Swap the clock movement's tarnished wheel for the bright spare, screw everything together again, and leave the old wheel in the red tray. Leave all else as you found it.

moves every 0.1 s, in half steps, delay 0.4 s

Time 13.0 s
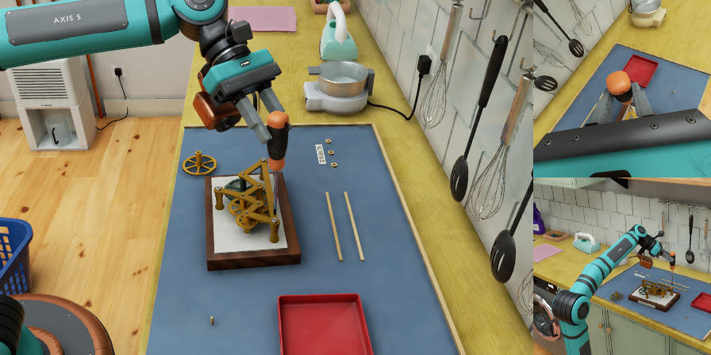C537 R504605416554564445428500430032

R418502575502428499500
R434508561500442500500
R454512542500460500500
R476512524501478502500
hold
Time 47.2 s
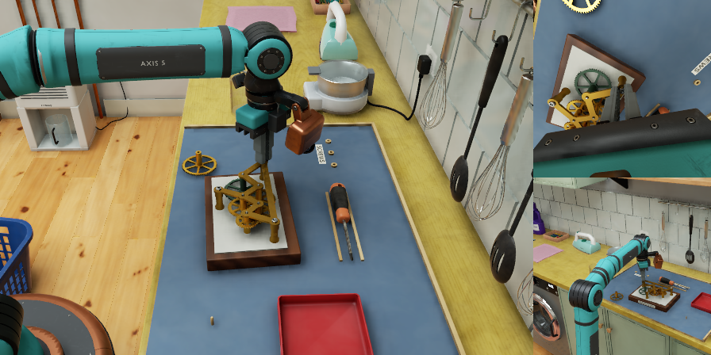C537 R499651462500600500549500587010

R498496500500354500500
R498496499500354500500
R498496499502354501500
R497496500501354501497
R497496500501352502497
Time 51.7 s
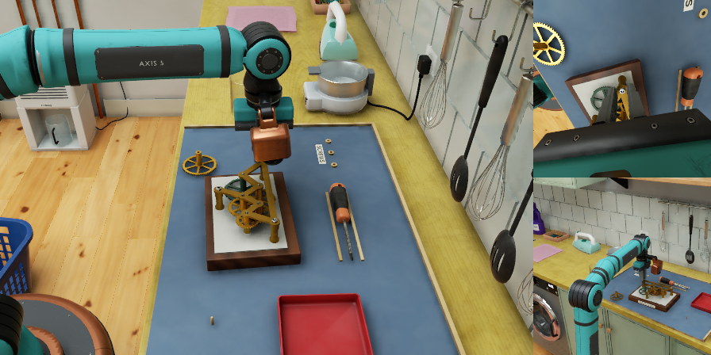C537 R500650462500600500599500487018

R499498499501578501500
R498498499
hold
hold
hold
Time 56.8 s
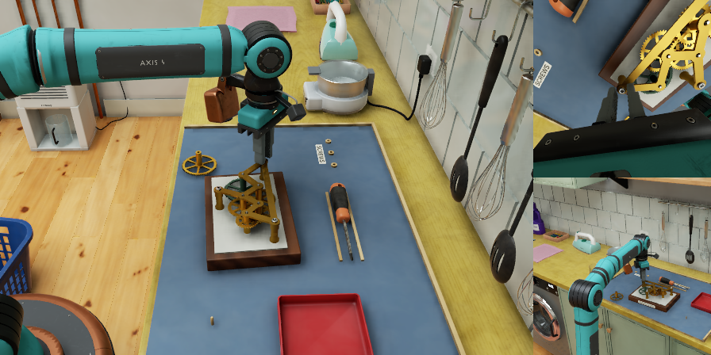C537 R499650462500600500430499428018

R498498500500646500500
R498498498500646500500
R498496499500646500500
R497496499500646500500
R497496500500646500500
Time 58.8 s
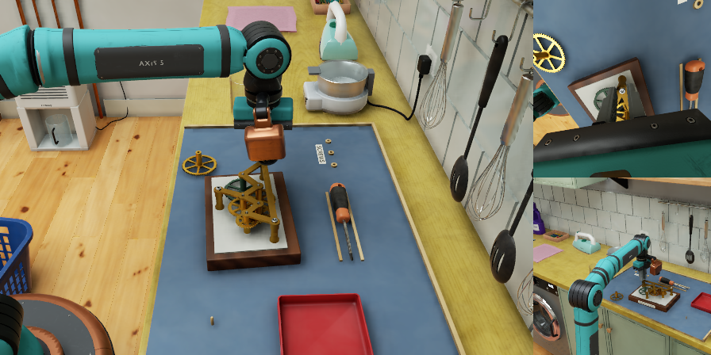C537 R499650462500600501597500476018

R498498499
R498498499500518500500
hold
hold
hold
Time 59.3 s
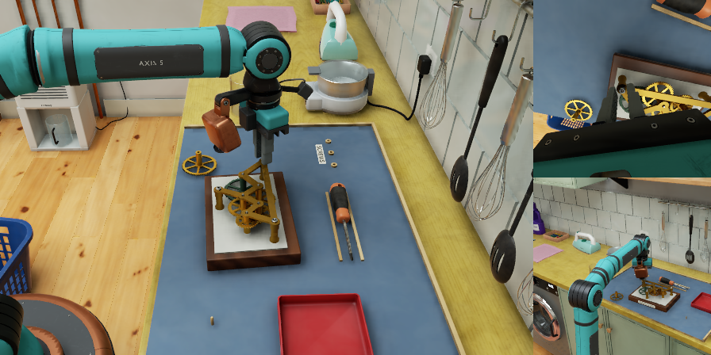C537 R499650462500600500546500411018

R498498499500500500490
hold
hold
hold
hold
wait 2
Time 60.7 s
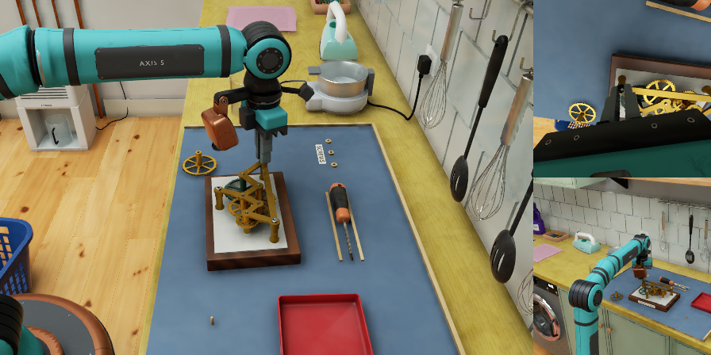C537 R499650462500600500550500414010

R498496501500352500500
R498496500502352500500
R498496500502352500500
R498496500500354498500
R498496499501354498500
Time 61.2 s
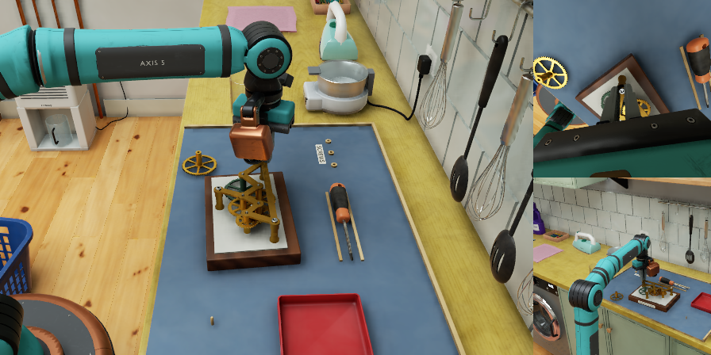C537 R499650462500600500600500491010

R497496500501354498500
R497496500500354500500
R497496499500354500500
R497496499500354500500
R498496498502352500500
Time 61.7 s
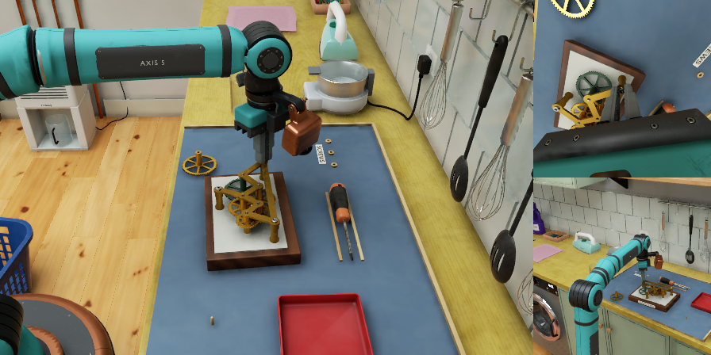C537 R500650462500600500557500582010

R498496500502352500500
R498496499502352501500
R498496499500354500500
R499496499500354500500
R497496500500354500500
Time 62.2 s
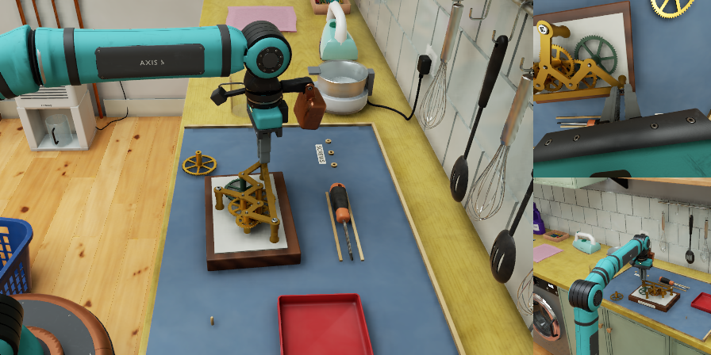C537 R500650462500600500458500591010

R497496499500354500500
R498496498500354500500
R498496498500354500500
R498496498500354500500
R498496499500352500500
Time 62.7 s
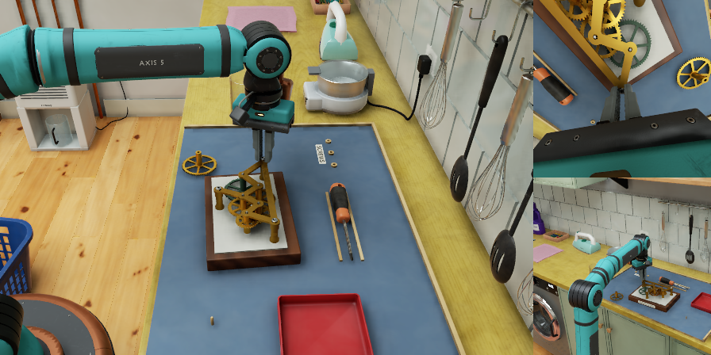C537 R500650462500600500402500520010

R498496499500352500500
R499496499500352500500
R499496498500378500508
R497496499500424500500
hold
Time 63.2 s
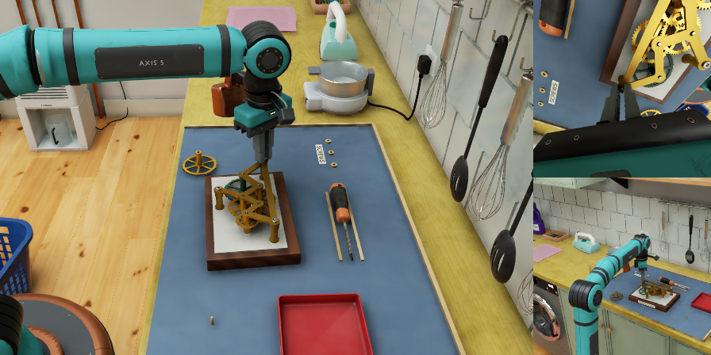C537 R499650462500600500434500425010

R498498500498492500500
R498498500498524500500
R498498500498570500500
R498498498500612500500
R498498498500638500500
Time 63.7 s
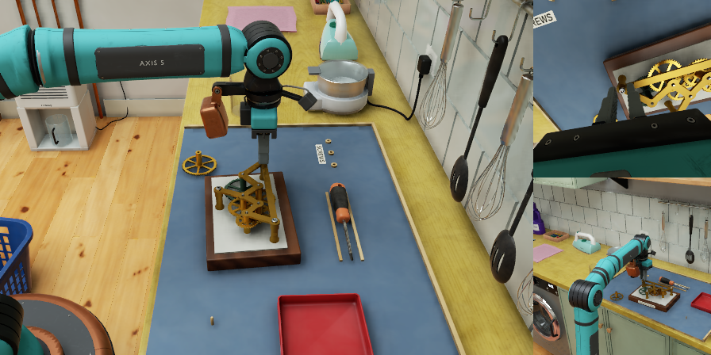C537 R499650462500600501503501400018

R499498498500644500500
R499498498500646500500
R499498498502646499500
R498498499501648498500
R496496498501648498500
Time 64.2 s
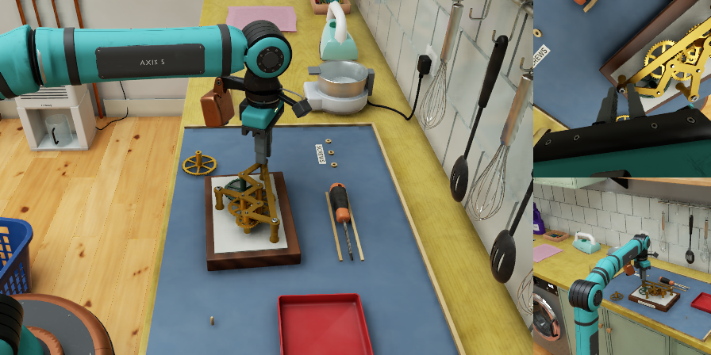C537 R499650462500600500446500416018

R498496499500646500500
R498498500500646500500
R498498500500646500500
R497498499500646500500
R497496499500646500500
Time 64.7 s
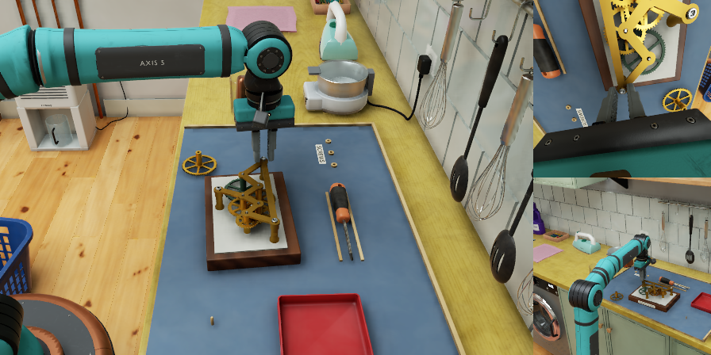C537 R500650462500600500400500504018

R496498499500646500500
R498498499498648499500
R498498499498648499500
R498498500498646500500
R498498500500646500500
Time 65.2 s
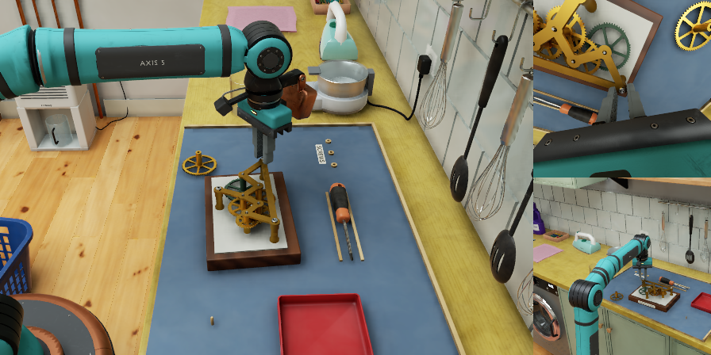C537 R500650462500600501453499588018

R498498499500646500500
R497496499500646500500
R499496498500646500500
R498498499500646500500
R498498499500648500500
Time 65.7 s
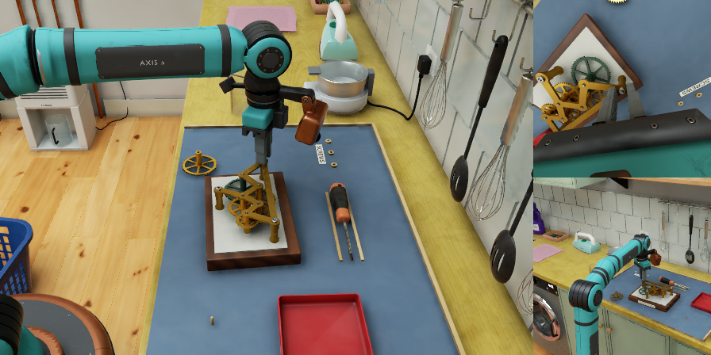C537 R499650462500600500553500585018

R498498499500648500500
R498496500500648500500
R498498498500646500500
R497498499500646500500
R497498499500620500500
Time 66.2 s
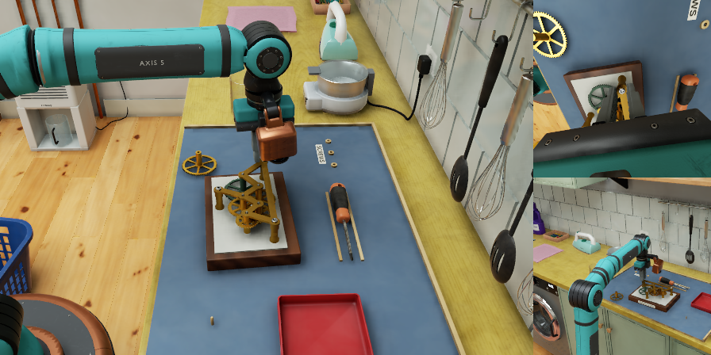C537 R500650462500600500600500497018

R499498499500578500500
R498498499
hold
hold
hold
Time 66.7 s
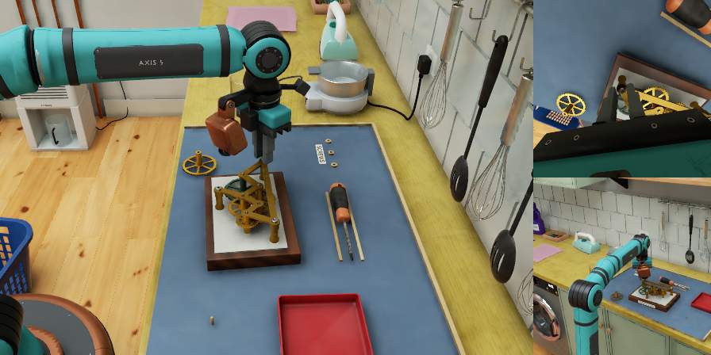C537 R499650462501600500552500415018

R498496499500498500490
hold
hold
hold
R498496499500494500497
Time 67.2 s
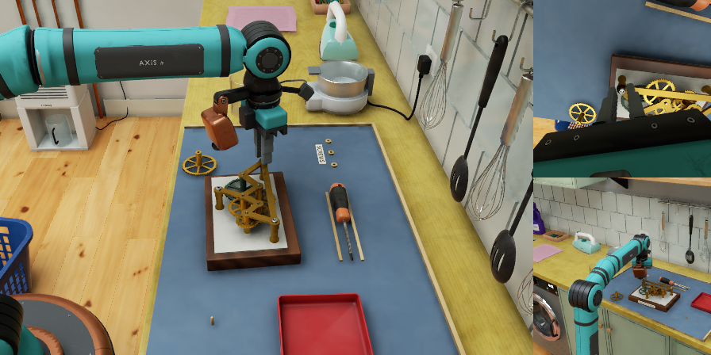C537 R499650462500600500545500411010

R498496499500458500497
R498496499500416500497
R498496499500382500497
R498496499500368500497
R499496499500364500497
R497496499500362500500
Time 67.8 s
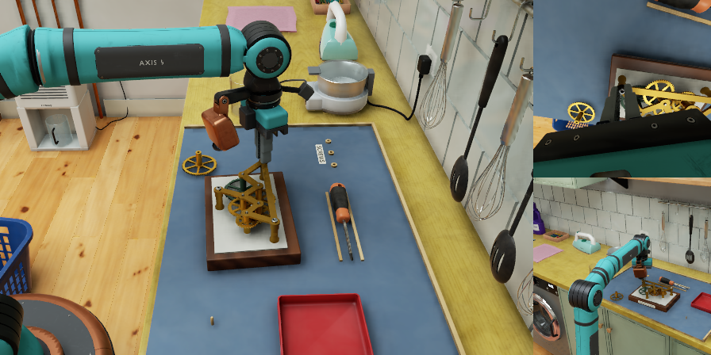C537 R499650462500600500555500416010

R497498499500362500500
R498496498500364500500
R498498500500364500500
R498496500500364500500
R498498499501364498500
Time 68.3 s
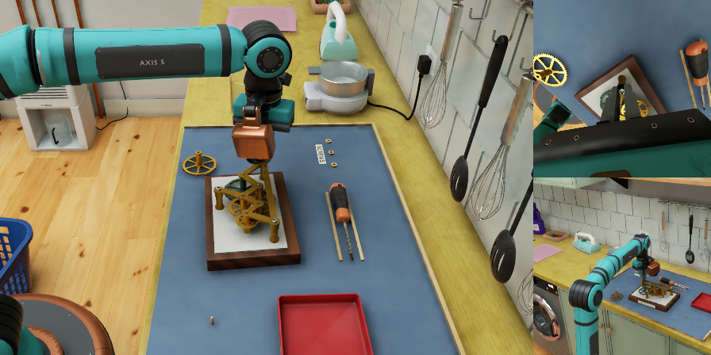C537 R500650462500600500600500494010

R498496499501364498500
R499496499501364499500
R497496499500364500500
R497498499500364500500
R498498498500364500500
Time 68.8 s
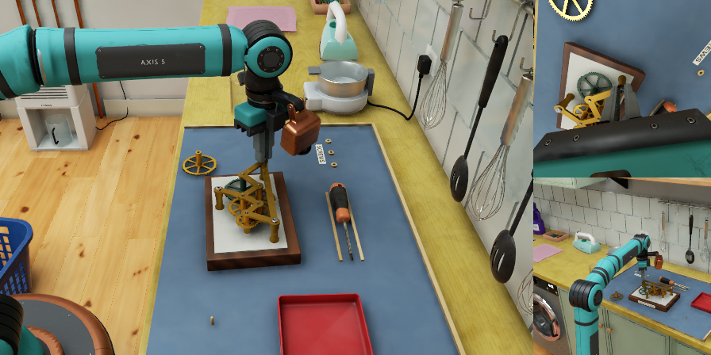C537 R500650462500600500561500579010

R498496498500364500500
R498496498500364500500
R498496499500364500500
R498496499502364501500
R497496500501364501500
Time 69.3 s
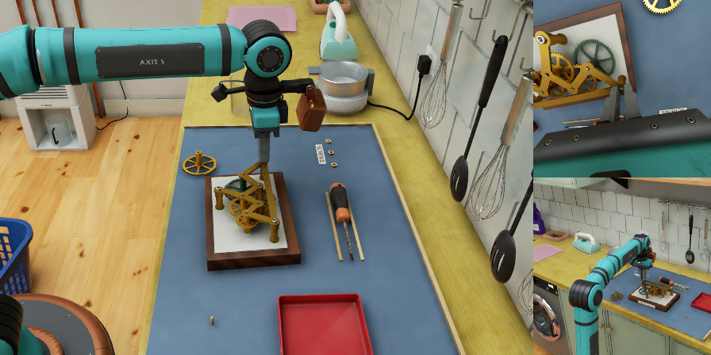C537 R499650462500600500469500595010

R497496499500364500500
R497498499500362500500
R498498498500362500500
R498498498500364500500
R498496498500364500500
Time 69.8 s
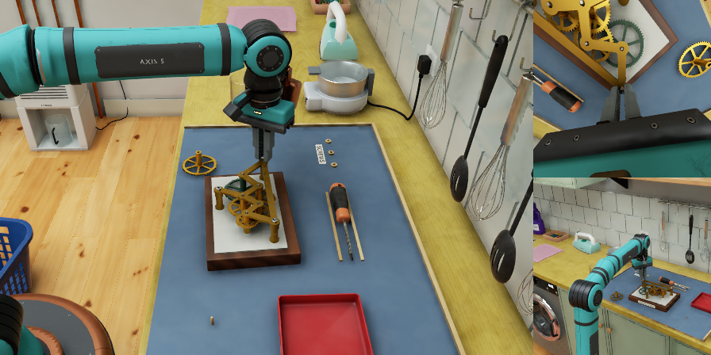C537 R499649462500600500404500529010

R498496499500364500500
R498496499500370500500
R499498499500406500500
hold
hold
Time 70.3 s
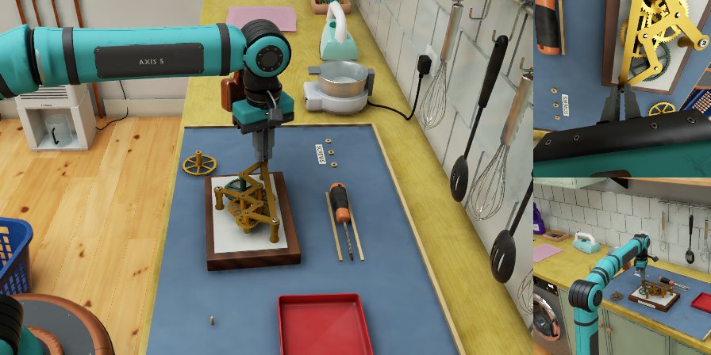C537 R499649462501600500423500437010

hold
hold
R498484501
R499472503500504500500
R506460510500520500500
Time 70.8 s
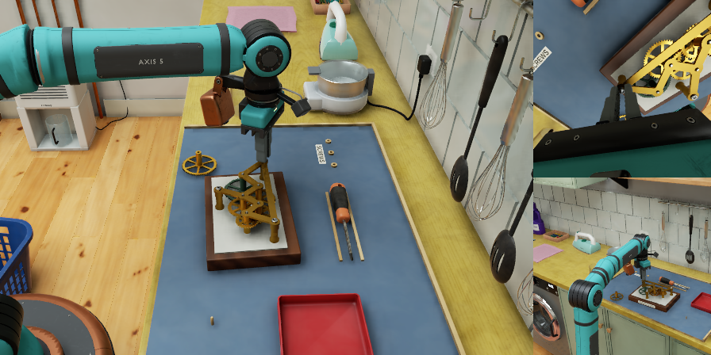C537 R499649462500600500463500407010

R516460519500542500500
R527468534500572500500
R539480546500596500500
R543490553500612500500
R545496556500618500500
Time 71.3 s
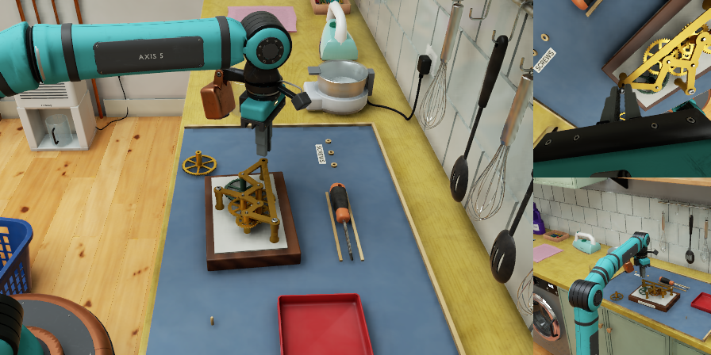C537 R500644463500600500455500411010

R546498557500620500500
R546498557501620498500
R546498555503620499500
R544498557502620498500
R545498557502620500500
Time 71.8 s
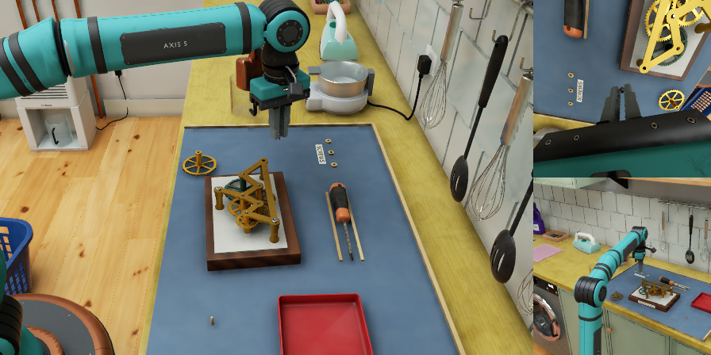C537 R509642474500600499406500465010

R547498555500622500500
R547498556500622500500
R547498556499622498500
R545496556499620498500
R545496555501620498500
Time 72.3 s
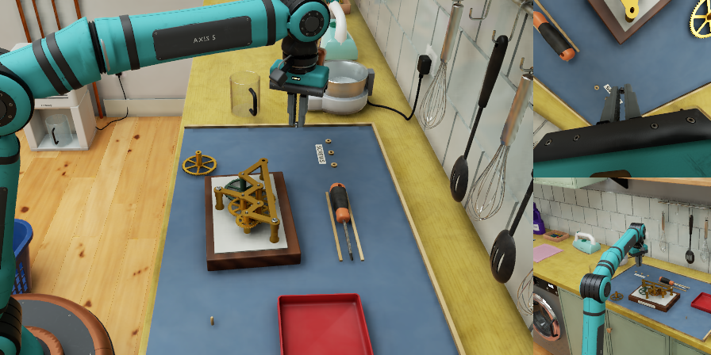C537 R519642486499600500412499548010

R546498556501620498500
R546498557501620498500
R546502554500618500500
R542512551500612500500
R534536542500594500500
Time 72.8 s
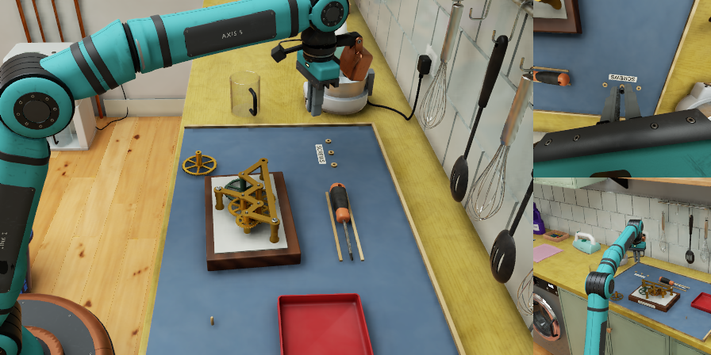C537 R529642497500600500480500598010

R525562532500572500500
R516588519500542500500
R507598508
R501590502500506500500
R499570498
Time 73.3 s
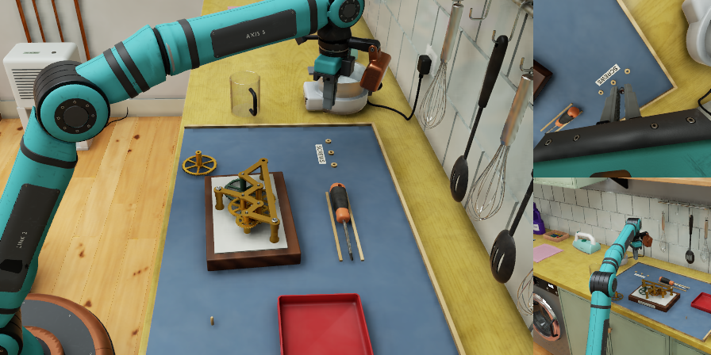C537 R538647508500600500551500586010

R498540497
R498518497
hold
hold
R497502500
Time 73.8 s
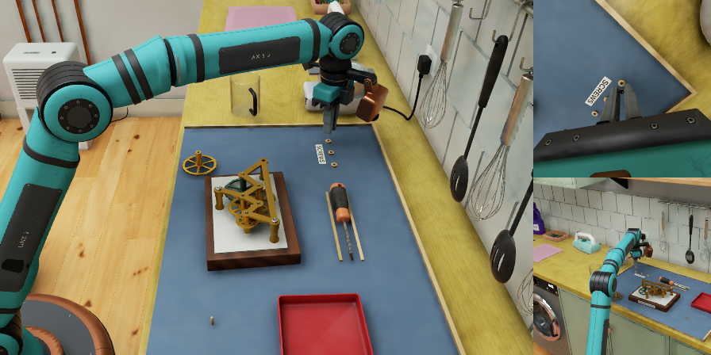C537 R539664509499600500559501581010

R496506498
R496510498
R496508498
R499506498
R499502498
R499500498
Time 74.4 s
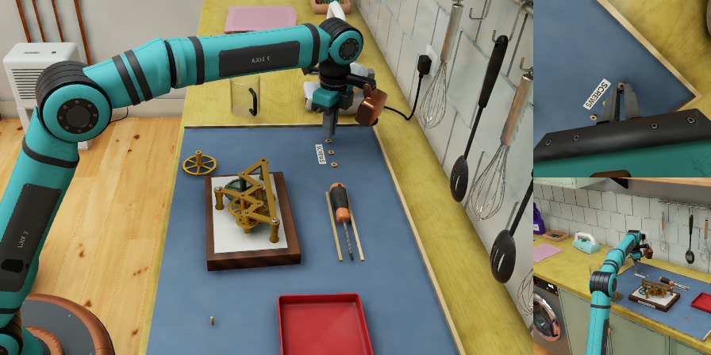C537 R539666509500600500559500581010

R499500498
R499502498
R499504498
hold
hold
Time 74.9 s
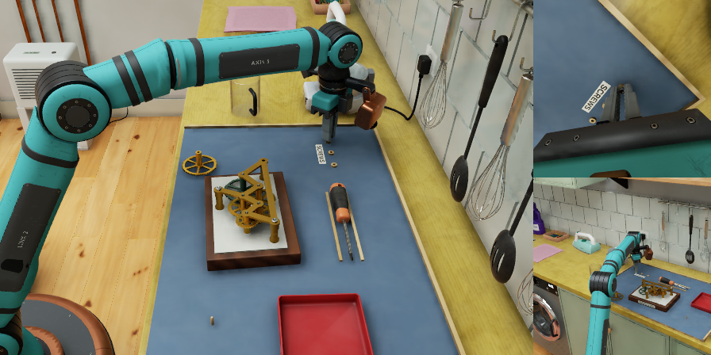C537 R539668509500600500559500581010

hold
R498498497502500499508
hold
hold
R496496498500500500500
R497486500
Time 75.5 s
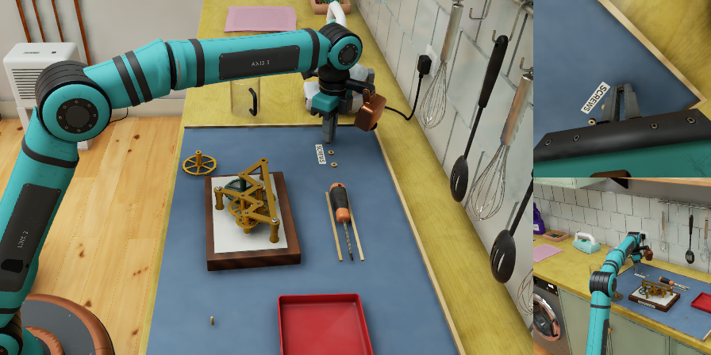C537 R539668509500600500559500581010

R497466500
R498434497
R496400495500502500500
R485384483500508500500
R470388465500520500500
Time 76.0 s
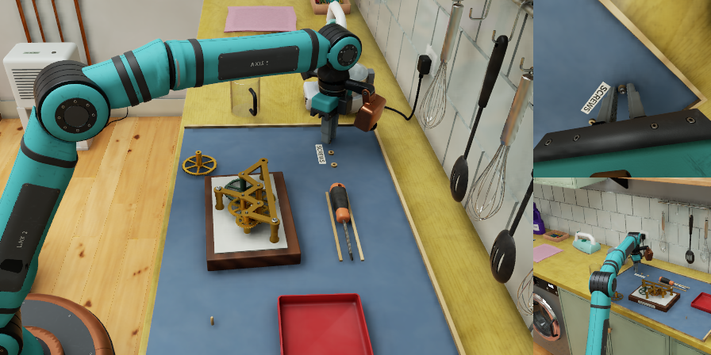C537 R539668509500600500559500581018

R447416439500534500500
R426448413500548500500
R413476398500558500500
R406490390500564500500
R404496388500566500500
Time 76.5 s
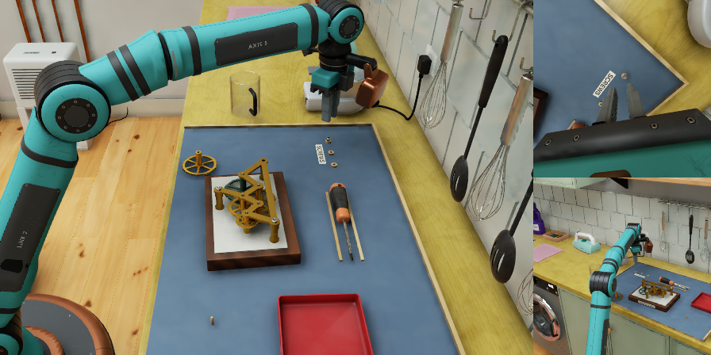C537 R537651507500600500562500579018

R403498390500566500500
R403498386500566500500
R405498389500564500500
R405496387499564502500
R404496388498564502500
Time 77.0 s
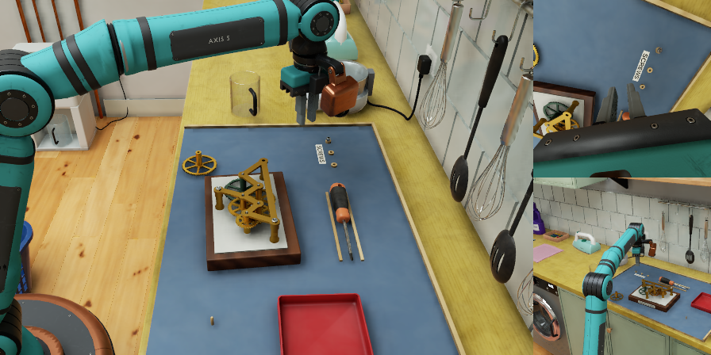C537 R519645486500600501590500544018

R404496388498564502500
R404498388498564500500
R406500391500564500500
R407502392500562500500
R420508408498554500500
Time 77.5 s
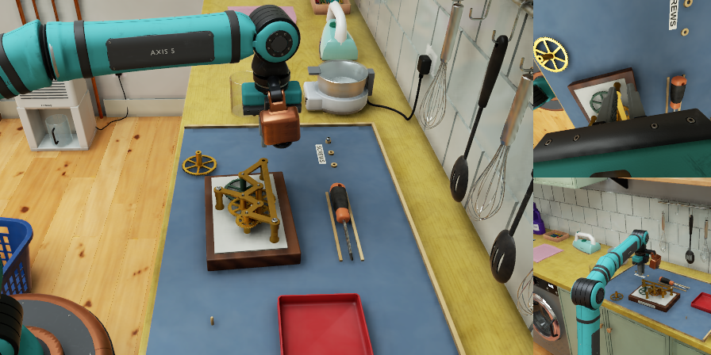C537 R499645463500600501600500499018

R441516432498538501500
R465520461498522501500
hold
hold
hold
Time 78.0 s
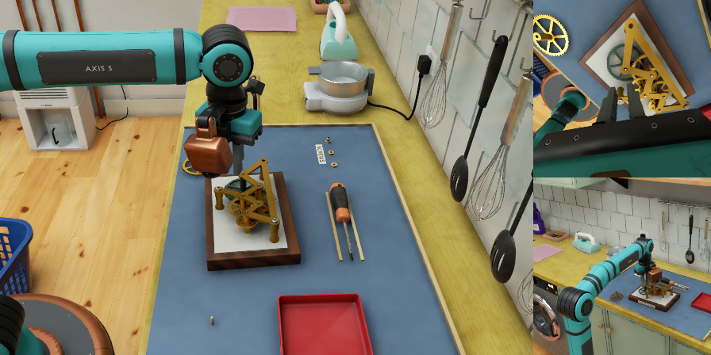C537 R481646442501600501590500457018

R497498499
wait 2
R497502499
R497508499
R498512501
R498512501
hold
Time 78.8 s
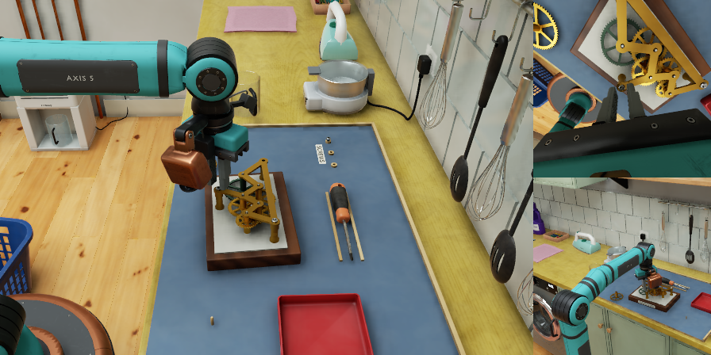C537 R478648438500600500587500451018

hold
hold
R497498499500502500490
hold
hold
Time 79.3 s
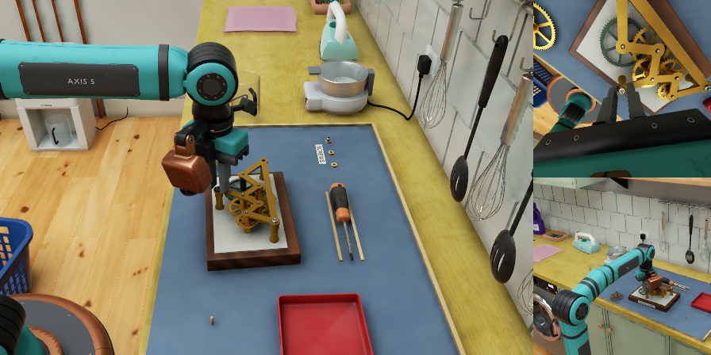C537 R478651438500600500587500452018

hold
R497498499500476500500
R497498499500434500497
R497498499500394500500
R497498499500370500500
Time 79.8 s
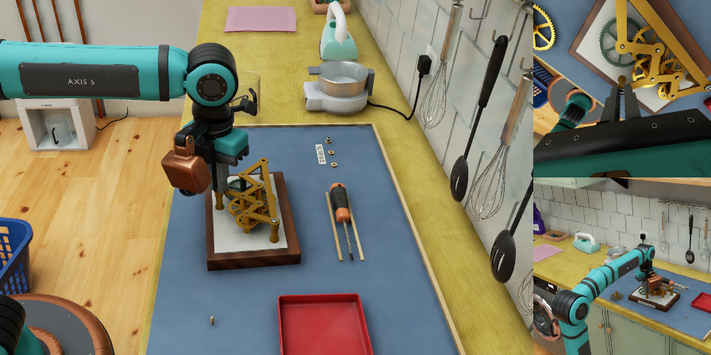C537 R478651438500600500587500451009

R498498499500362500500
R498498500500362500500
R498498500500362500500
R498498499500362500500
R498498499500362500500
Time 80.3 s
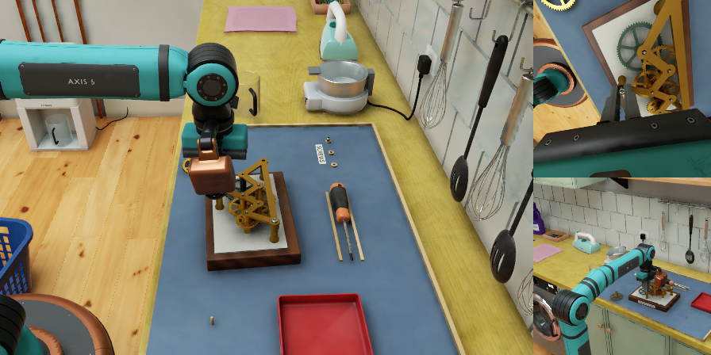C537 R478651438500600500599500515009

R497498500500360500500
R497498500500362500500
R497498499502362499500
R498498499502362500500
R498498498502362500500
